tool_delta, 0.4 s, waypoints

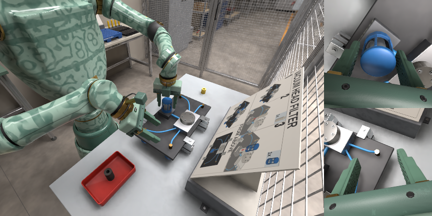R -16 387 307, 70 71 -2, -1 -1 -100, 60. L 27 443 502, 0 100 0, 98 0 -20, 58. Camera 568, 1 68 73, 100 -1 0

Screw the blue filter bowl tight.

R500500501 L499501502500500431501
